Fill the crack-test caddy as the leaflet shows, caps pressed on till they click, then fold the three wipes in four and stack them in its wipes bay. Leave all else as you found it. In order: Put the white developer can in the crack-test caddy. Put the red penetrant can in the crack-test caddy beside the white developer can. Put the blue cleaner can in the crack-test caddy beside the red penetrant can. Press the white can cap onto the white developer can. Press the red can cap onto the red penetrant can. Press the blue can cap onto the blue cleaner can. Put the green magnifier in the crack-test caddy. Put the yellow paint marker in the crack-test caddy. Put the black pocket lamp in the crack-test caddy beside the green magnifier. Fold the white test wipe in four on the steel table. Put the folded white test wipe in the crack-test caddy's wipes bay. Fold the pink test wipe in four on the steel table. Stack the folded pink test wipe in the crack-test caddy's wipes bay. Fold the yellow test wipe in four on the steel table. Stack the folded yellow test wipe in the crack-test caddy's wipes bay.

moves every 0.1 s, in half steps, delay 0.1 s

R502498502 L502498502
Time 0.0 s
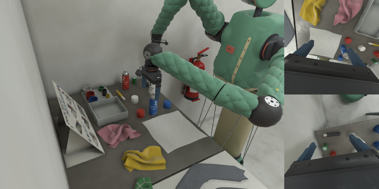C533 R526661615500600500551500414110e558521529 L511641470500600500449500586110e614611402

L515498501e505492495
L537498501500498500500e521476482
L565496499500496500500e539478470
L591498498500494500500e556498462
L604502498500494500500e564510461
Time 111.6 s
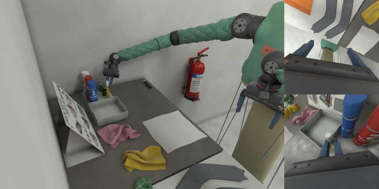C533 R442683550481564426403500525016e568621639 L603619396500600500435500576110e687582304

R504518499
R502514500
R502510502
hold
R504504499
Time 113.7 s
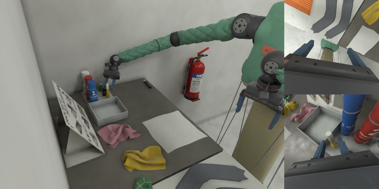C533 R444684553481564426403500525040e570618642 L603619396500600500435500576110e687582304

R556482566513488502500
R575502571521482502503
R581510570525478501500e509410535
R578508566525478501500e499390527
R576508564525478501500e487374515
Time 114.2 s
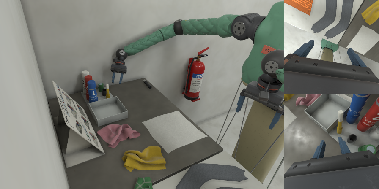C533 R460684570490575435401496511043e574591654 L603618396500600500435500576110e687582304

R576508564523480502500e480366504
R577506570523480502500e480372492
R582504574525478501500e485382485
R588508574527476501503
R590508576529474502500
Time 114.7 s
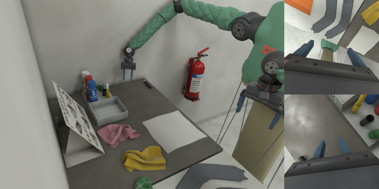C533 R479687588499588452401494491043e569552651 L603619396500600500435500576110e687583304

R588508572527474503504
R586508575527476501500
R584510573527476501500e487442474
R582514574529476500500e479446467
R572518565525478501500e478464470
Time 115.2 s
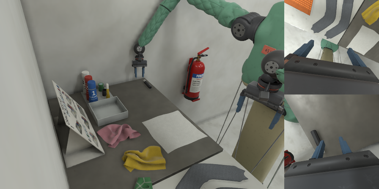C533 R501690608505597476405496468047e568532644 L603618396500600500435500576110e687582304

R554530546518486500500
R532540526510492500500
R517546513
R507548505
R504548499
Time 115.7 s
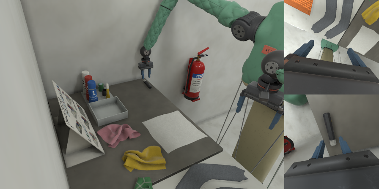C533 R511701617506599487409500459047e564536643 L603619396500600500435500576110e686582304

R504544499
R502532500
R502520500
hold
R504498499500500502500
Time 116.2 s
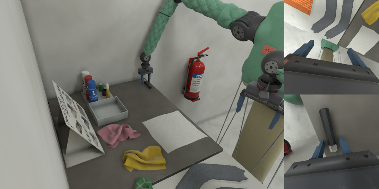C533 R511711618506599487409500459047e564544645 L603619396500600500435500576110e687582304

hold
hold
R502496500500500500460
R502496500500500500460
R502496500500500500460
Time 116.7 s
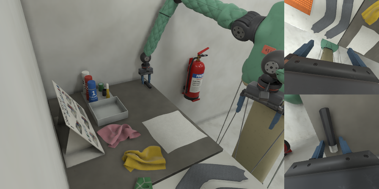C533 R511711617506599487409500459043e564544645 L603619396500600500435500576110e687582304

R502496500500500500468
hold
hold
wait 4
R504476497
R505454493e495466487
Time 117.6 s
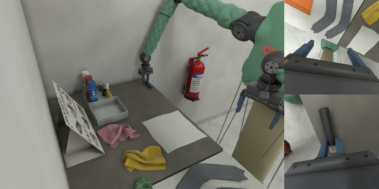C533 R511710617506599487409500459023e564543644 L603619396500600500435500576110e687582304

R498432478e491446477
R495424462
R490432459
R493452467
R497474482
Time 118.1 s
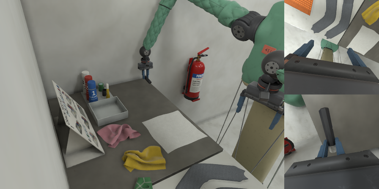C533 R509694609506599488409500459023e562528638 L603619396500600500435500576110e687582304

R501490496
hold
hold
hold
Re504518509
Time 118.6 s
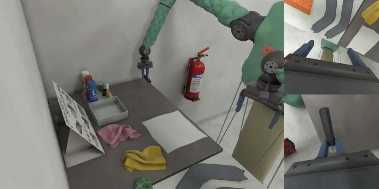C533 R509693609506599487409500459023e563527638 L603619396500600500435500576110e687582304

Re512526520
R502496500e518532527
Re518530527
Re520534529
Re520536529
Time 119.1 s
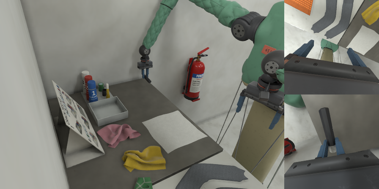C533 R509693609506599487409500459023e568531644 L603619396500600500435500576110e687582304

Re520536527
Re517532523
Re517534523
Re516532521
Re516536521
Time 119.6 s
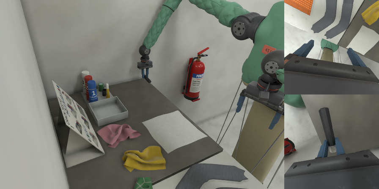C533 R509693609506599487409500459023e573536650 L603619396500600500435500576110e687582304

Re516538521
Re516532519
Re514534518
Re514536518
Re513532516
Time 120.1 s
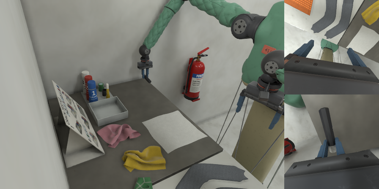C533 R509693609506599487409500459023e578542655 L603619396500600500435500576110e687582304

Re511528512
R504496497
Re501522506
hold
hold
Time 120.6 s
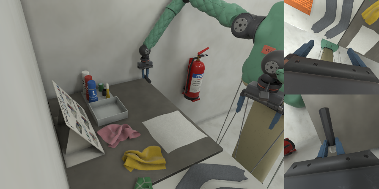C533 R509693609506599487409500459023e581545657 L603619396500600500435500576110e687582304

hold
R502496500
hold
R494492489502500502500
R481486475505500503500
R462478454507498503500
R447472437509498504500
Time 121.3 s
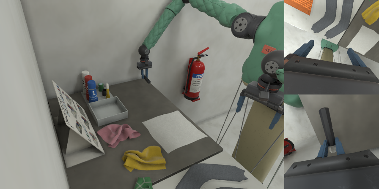C533 R506692605505599490409500459023e579547657 L603619396500600500435500576110e687582304

R436470425513498506500
R436468425514498507500
R434466423514498507500
R432464424514498507500
R438468433514498509500
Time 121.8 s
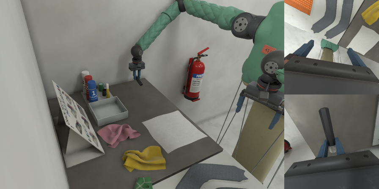C533 R488684586500600501410500457023e573568655 L603619396500600500435500576110e687582304

R441468438516496511500
R450472453519490515500
R461478469522486518500
R472482481525482522500
R475482485525482522500
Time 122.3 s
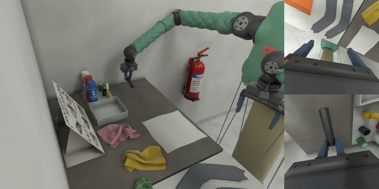C533 R474678574487598517413497450023e567586650 L603619396500600500435500576110e687582304

R475482487525482522500
R473482487525482522500
R475484487525482522500
R475482489525482522500
R476480491525482522500
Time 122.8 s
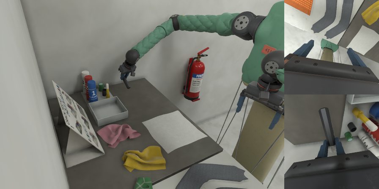C533 R467675570465587534423494436023e564594646 L603619396500600500435500576110e687582304

R476480491525482522500
R476480491525482522500
R476480491525482522500
R474480493525482522500
R475484495525482522500
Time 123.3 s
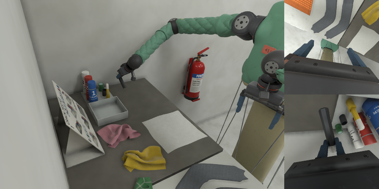C533 R459670568443570544436497423023e562600643 L603619396500600500435500576110e687582304

R475486495521480522500
R473488495514476522500
R471488496508472521500
R471488498506470521500
R471490500506470521500
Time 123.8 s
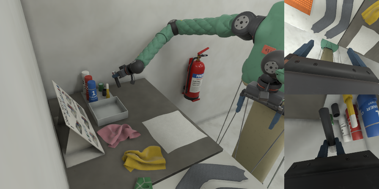C533 R451668567423550539454498411023e564599644 L603619396500600500435500576110e687582304

R470494502504470522500
R470494502504470520500
R471494500504470520500
R472494502504470522500
R472494502504470522500
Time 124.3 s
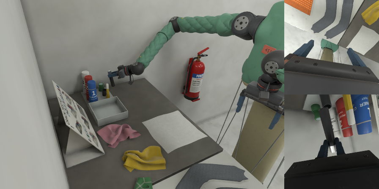C533 R442667567407533518480496402023e566595647 L603619396500600500435500576110e687582304

R472494503506468521500
R474496501506468521500e500502500
R476500501503474518500
R479506498503480514500
R487516496502488508500
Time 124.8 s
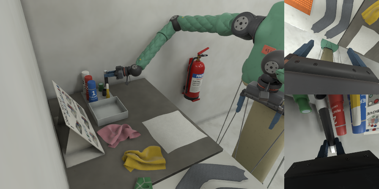C533 R435668567402516494506499400023e567595648 L603619396500600500435500576110e687582304

R493522495
R495520495
R497516495
R500508498
hold
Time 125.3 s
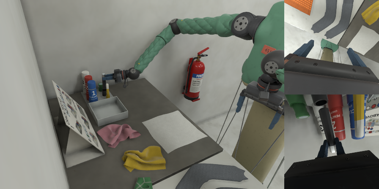C533 R432674566401514491510499400023e566601646 L603619396500600500435500576110e687582304

hold
R502494500
R502496500
R500500500
R500502500
R502500502
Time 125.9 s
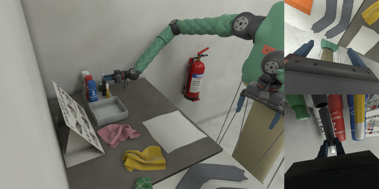C533 R432675567401514491509499400023e566602645 L603619396500600500435500576110e687582304

R502500502
R502502500
R504504499
R504506499
R502506500
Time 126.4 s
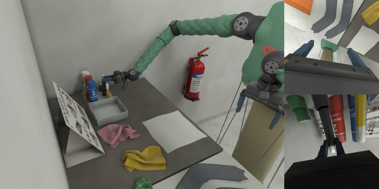C533 R432676567401514491509500400023e566603645 L603619396500600500435500576110e687582304

R502506500
hold
hold
hold
R504500499
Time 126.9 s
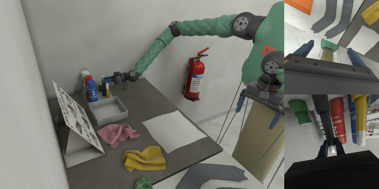C533 R431678567401514491509499400023e566604645 L603619396500600500435500576110e687582304

R504506499
R504514499
R502518500
R504520499
R504520499
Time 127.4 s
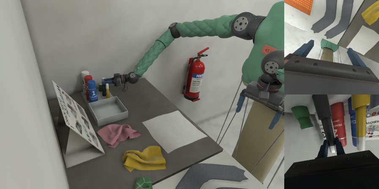C533 R431683567401514491509500400023e566607644 L603619396500600500435500576110e687582304

R504520499
R502518500
R502514500
R502510500
hold
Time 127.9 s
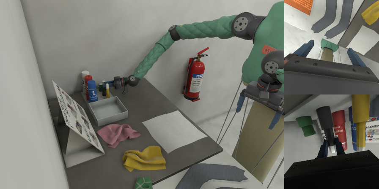C533 R431688567401514491509500400023e566611642 L603619396500600500435500576110e687582304

R504502499
hold
hold
R502498500500500500504
R504494499500500500523
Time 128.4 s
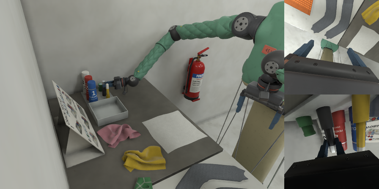C533 R431687567401514491509500400023e566611642 L603619396500600500435500576110e686582304

hold
hold
hold
hold
hold
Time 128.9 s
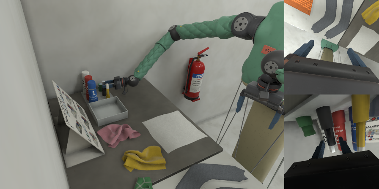C533 R432687567401514491509500400046e566611642 L603619396500600500435500576110e687582304

hold
hold
R519492502
R537490503
R558486505
R572484502502498498500
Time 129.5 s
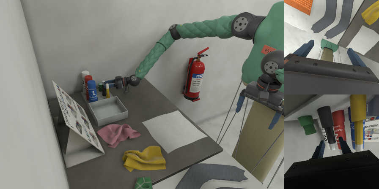C533 R436687567401514491509500400046e568606645 L603619396500600500435500576110e687582304

R571480490504492489500
R565480477506488478500
R559478468509486472500
R556478464508484470500
R558476464508482470500
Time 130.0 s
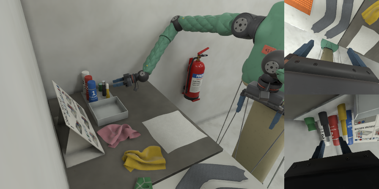C533 R453682563406530484518502402046e570589651 L603619396500600500435500576110e687582304

R558478464508482470500
R560478464508482468500
R560480462508482468500
R560484462508482468500
R558488462508482470500
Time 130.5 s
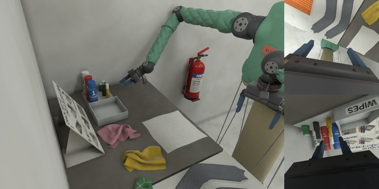C533 R468678553421556473534502406046e572576654 L603619396500600500435500576110e687582304

R558492464511480471500
R557494466513478475500 L502500502500498500497
R551496468513474485500 L498510511500494500500
R545498471515470491500 L490522520500486500491
R544502473517470493500 L482538532500476500500
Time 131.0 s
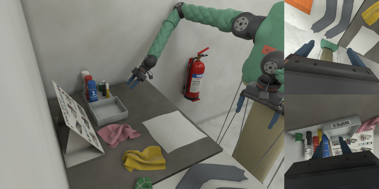C533 R482677544440573467552504415046e573572655 L602620398500600500432500574101e683584305

R543502471517470495500 L476550543500468500494
R545506471517468495500 L473556548500466502500
R543506471517468495500 L472556546500466502494
R545508471517468495500 L472558546500466502500
R546510473517468495500 L473556548500464500494
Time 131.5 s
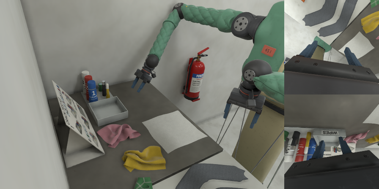C533 R492679537455582464574513434046e572575654 L594634409500600500414500551089e669594310

R546510473517470495500 L475556550500464500500
R543510471515470495500 L473554548500466502494
R545510471517468495500 L473558548500466502500
R544510473517468495500 L472556546500466502494
R544510473517470495500 L472554546500466502500
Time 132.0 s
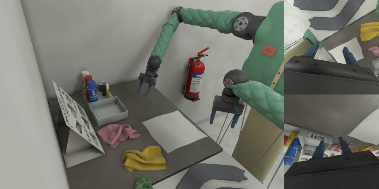C533 R504683530469589466590517460046e570582652 L586650422500600500402500521071e655607319

R544512473517470495500 L473556548500466500494
R544512473517470495500 L473556548500466500500
R544510473517468495500e479548476 L473558548500464502494
R544510473517468495500e479548476 L473556548500464502500
R544510475517470495500e478548474 L472556546500466502493
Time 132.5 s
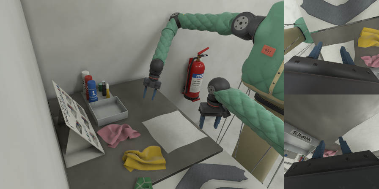C533 R514687523482595474598516490046e566592648 L578666435501600500401500489059e644620329

R546512475517468495500 L473556548500466502500
R542508473517470495500 L474554546500466502494
R542510473517468495500 L476560543500464500500
R544510473517468495500 L477562539500466500500
R542510475517470495500 L484556532500480502500
